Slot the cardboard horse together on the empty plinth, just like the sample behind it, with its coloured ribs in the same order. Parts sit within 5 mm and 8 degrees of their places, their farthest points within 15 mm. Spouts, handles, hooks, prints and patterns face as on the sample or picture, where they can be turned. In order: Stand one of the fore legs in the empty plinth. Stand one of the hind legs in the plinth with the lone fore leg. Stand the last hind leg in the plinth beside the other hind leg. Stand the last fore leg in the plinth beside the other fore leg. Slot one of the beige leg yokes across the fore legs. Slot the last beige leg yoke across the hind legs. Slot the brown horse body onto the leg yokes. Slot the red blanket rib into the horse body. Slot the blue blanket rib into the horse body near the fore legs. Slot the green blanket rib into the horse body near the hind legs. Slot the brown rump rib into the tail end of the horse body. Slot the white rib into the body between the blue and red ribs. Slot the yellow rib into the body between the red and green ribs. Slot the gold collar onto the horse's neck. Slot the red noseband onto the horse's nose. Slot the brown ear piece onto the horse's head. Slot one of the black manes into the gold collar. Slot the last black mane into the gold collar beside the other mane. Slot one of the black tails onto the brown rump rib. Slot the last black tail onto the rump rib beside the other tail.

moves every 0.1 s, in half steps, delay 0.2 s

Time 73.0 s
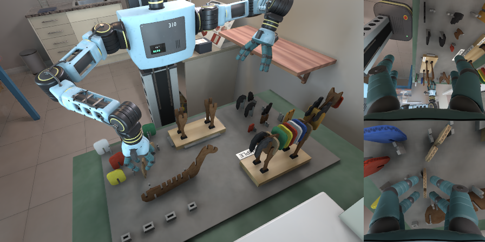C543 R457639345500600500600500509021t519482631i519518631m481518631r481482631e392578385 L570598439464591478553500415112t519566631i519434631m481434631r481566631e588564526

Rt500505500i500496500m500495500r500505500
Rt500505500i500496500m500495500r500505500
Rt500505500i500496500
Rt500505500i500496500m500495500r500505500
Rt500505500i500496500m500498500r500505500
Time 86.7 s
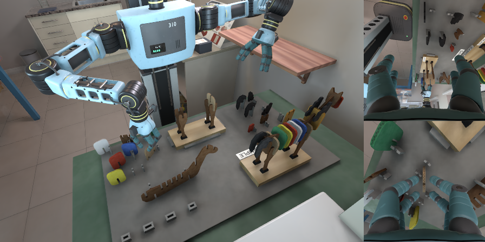C543 R460635363500600500589500454020t519482631i519518631m481518632r481482632e387571386 L570598439464591478553500415112t519566631i519434631m481434631r481566631e588564526

R499512503
R499506503500500500500
hold
Rt500506500i500494500m500494500r500506500
hold
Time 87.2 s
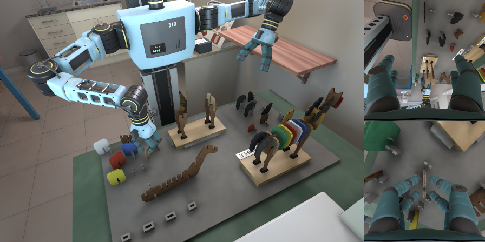C543 R460639364500600499589499454020t519482631i519518631m481518632r481482632e387573386 L570598439464591478553500415112t519566631i519434631m481434631r481566631e588564526

Rm500493500r500506500
Rt500506500i500494500m500493500r500507500
Rt500506500i500494500m500494500r500506500
Rt500506500i500494500m500493500r500506500
Rt500501499i500498499m500497499r500503499
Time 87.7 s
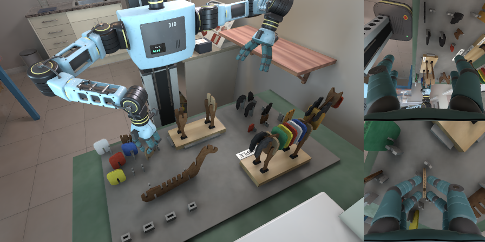C543 R460639364500600500589500454007t519489631i519512631m481511632r481488632e387573386 L570598439464591478553500415112t519566631i519434631m481434631r481566631e588564526

Rt500513493i500480489m500479489r500520489
Rt500524484i500464474m500464473r500536473
Rt500531478i500457462m500456460r500544460
Rr500543462
Rt500528480r500542462
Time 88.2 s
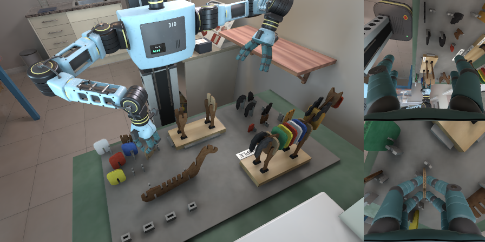C543 R460639364500600500589500454000t519493630i519508631m481508632r481492631e387573386 L570598439464591478553500415112t519566631i519434631m481434631r481566631e588564526

hold
hold
R498484501
R498464501
R501436502
R506414506500496500500
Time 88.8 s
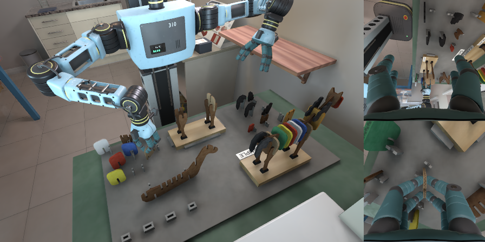C543 R460638364500600500589500454000t519494630i519508631m481507631r481493631e387573386 L570598439464591478553500415112t519566631i519434631m481434631r481566631e588564526

R517398513500486500500
R530392521500474500500e521462487 Le501500496
R544398532499464498500e533462480
R553408537499456498500
R558420542499452498500
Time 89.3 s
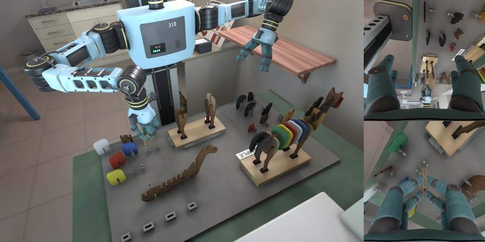C543 R463621366501600499592499461000t519494630i519508631m481507631r481493631e388568385 L570598439464591478553500415112t519566631i519434631m481434631r481566631e588564526

R561426543499450498500
R561430543499448498500
R561430543499448498500
R561430543499448498500
R561432543499450498500
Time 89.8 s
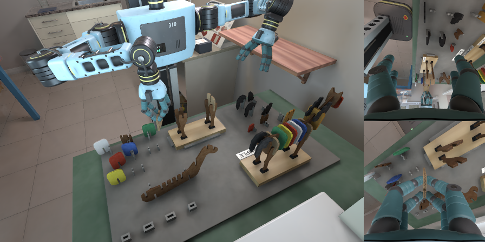C543 R474605373502600499600498492000t519494630i519508631m481507631r481493631e397562381 L570598439464591478553500415112t519566631i519434631m481434631r481566631e588564526

R561436543499450498500
R561446543501450497500t500527482i500458462m500457460e567470492
R555476538501454497500
R545508533501462497500
R529534524499474498500
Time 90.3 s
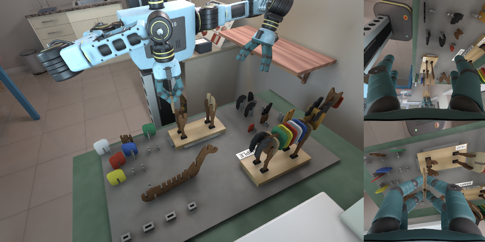C543 R487593381503600500596497526000t519494630i519508631m481507631r481493631e409557379 L570598439464591478553500415112t519566631i519434631m481434631r481566631e588564526

R515542514
R504532505
hold
hold
hold
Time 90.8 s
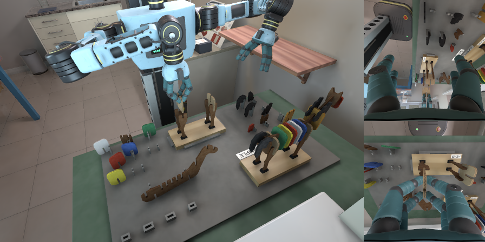C543 R492598385504600500592497540000t519494630i519508631m481507631r481493631e415558378 L570598439464591478553500415112t519566631i519434631m481434631r481566631e588564526

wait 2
R496504501
R496508501499502498500
R496512501
R496514501
R496514501
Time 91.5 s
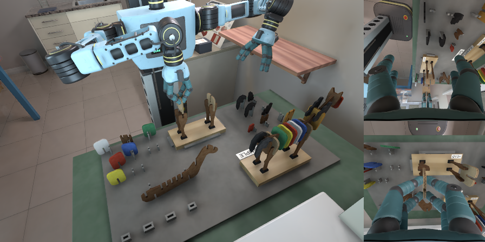C543 R492599385504600500592496540000t519494630i519508631m481507631r481493631e415559378 L570598439464591478553500415112t519566631i519434631m481434631r481566631e588564526

R496514501
R498514501
R498514501
R498516501
R496516501
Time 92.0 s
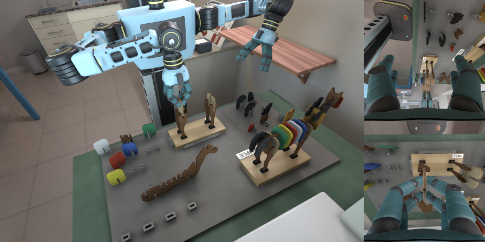C543 R492602385505600500592496539000t519494630i519508631m481507631r481493631e414560378 L570598439464591478553500415112t519566631i519434631m481434631r481566631e588564526

R496518501
R496518501
R498518501
R498516501
R498516501
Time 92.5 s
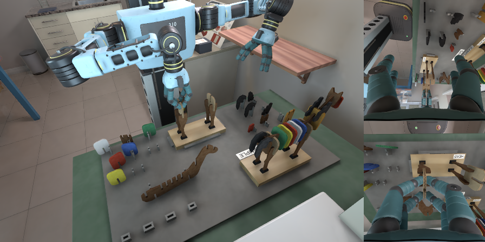C543 R492605385505600500592496539000t519494630i519508631m481507631r481493631e414561378 L570598439464591478553500415112t519566631i519434631m481434631r481566631e588564526

R498518501
R496518501500498500500t499526483m500457459
R496518501
R496516501
R496516501500498500500
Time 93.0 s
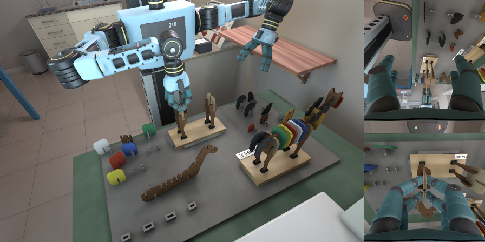C543 R492608385505600500592496539000t519494630i519508631m481507631r481493631e414563378 L570598439464591478553500415112t519566631i519434631m481434631r481566631e588564526

R498512501
hold
hold
hold
R497500499
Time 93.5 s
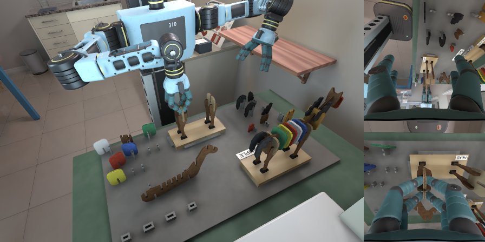C543 R492610385505600500591496541000t518493630i519508630m481507631r481493631e414564378 L570598439464591478553500415112t519566631i519434631m481434631r481566631e588564526

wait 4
R496500501
hold
hold
R498500501
Rt500523486i500462469m500461466r500538469
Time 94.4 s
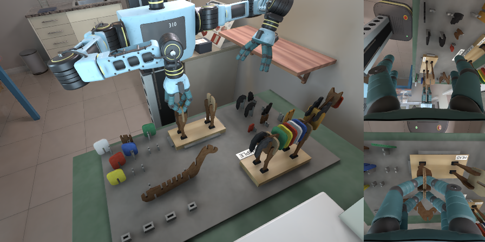C543 R492609385504600500591496541000t518493630i519508630m481507631r481493631e414564378 L570598439464591478553500415112t519566631i519434631m481434631r481566631e588564526

R498502501t500510495i500481490m500481489r500518490
R497508503t500499500i500501500m500501500r500499500
Rt500497500i500503500m500503500r500497500
Rt500496500i500505500m500504500r500496500
Rt500492500i500507499m500509499r500492499
Rt500492501i500507500r500492500
Rt500495501i500504500m500505500r500495500
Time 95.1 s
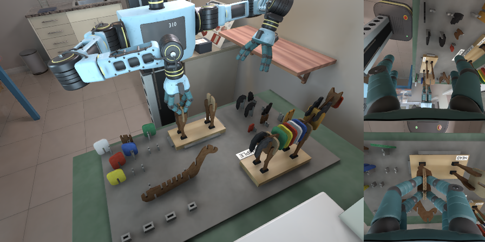C543 R492610385504600500591496541006t518489630i519512631m481511631r481489631e414564378 L570598439464591478553500415112t519566631i519434631m481434631r481566631e588564526

hold
hold
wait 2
R498484501t500499500i500501501m500501500r500499500
R497466499
R497440492500506500500
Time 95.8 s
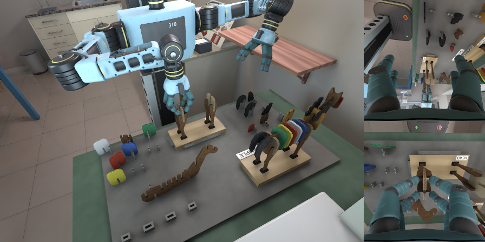C543 R492611385504600500591496541018t518483631i519517631m481517631r481483631e414564378 L570598439464591478553500415112t519566631i519434631m481434631r481566631e588564526

R495424485500512500500i500501500
R494428468500524500500
R491446454500534500500
R490476444500544500500
R488500439501548502500
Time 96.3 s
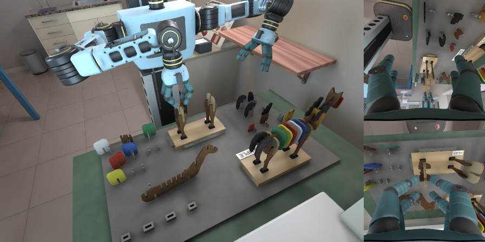C543 R492599382504600500594496534020t518482631i519518631m481518631r481482631e414560378 L570598439464591478553500415112t519566631i519434631m481434631r481566631e588564526

R489520436501548502500
R489532436499548503500
R489542436499550503500
R489546436498550501500e496514499
R489550436500550500500e502510499
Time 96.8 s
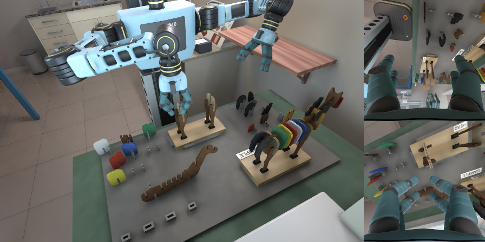C543 R490600370503600499600497503020t518482631i519518631m481518631r481482631e414560378 L570598439464591478553500415112t519566631i519434631m481434631r481566631e588564526

R489552436500550500500e504516499
R489552436500550500500e506520498
R489550436500550500500e509522497
R489552436498550501500e512518498
R487552437498550501500
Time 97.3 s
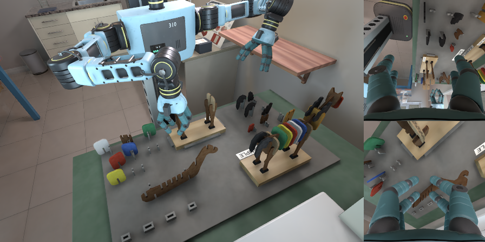C543 R489610357502600499595498469020t518482631i519518631m481518631r481482631e414563378 L570598439464591478553500415112t519566631i519434631m481434631r481566631e588564526

R488552434498550501500
R488550434500550500500
R489552436500550500500
R489552436500550500500
R489552436500550500500
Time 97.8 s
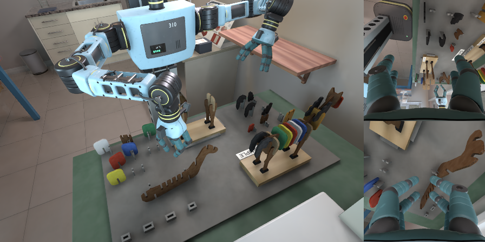C543 R487621344501600499579499439020t518482631i519518631m481518631r481482631e417567378 L570598439464591478553500415112t519566631i519434631m481434631r481566631e588565526

R490550438500548500500
R490544444500542500500
R491536454500534500500
R493522473498522501500
R496510487
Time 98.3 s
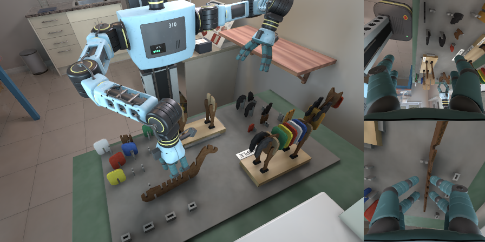C543 R486630332500600500556500417020t518482631i519518631m481518631r481482631e423571378 L570598439464591478553500415112t519566631i519434631m481434631r481566631e588565526

hold
hold
hold
R499508503
R499518503
R499530503
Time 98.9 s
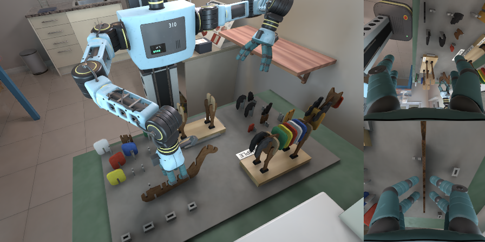C543 R485632329500600500550500413020t518482631i519518631m481518631r481482631e426572378 L570598439464591478553500415112t519566631i519434631m481434631r481566631e588565526

R499534503
R496530501
R498522501
R496514501
hold
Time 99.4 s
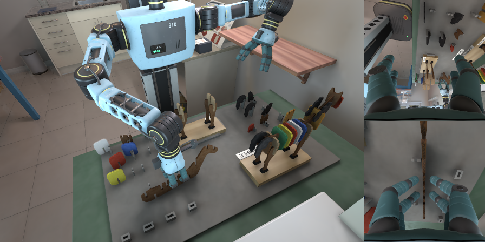C543 R485637329500600500550500413020t518482631i519518631m481518631r481482631e427574379 L570598439464591478553500415112t519566631i519434631m481434631r481566631e588565526

hold
Rt500505500i500495500m500494500r500505500
hold
Rt500505500i500495500
Rt500505500i500495500m500494500r500505500
